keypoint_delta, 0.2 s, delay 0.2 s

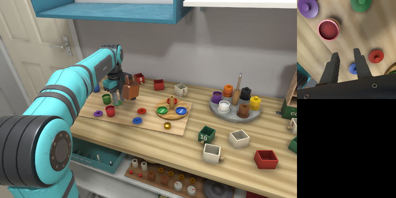R -170 542 794, 0 100 0, 63 0 77, 28. Camera 641, -3 57 82, 100 6 0

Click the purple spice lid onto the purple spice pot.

R392512513497500501498500500
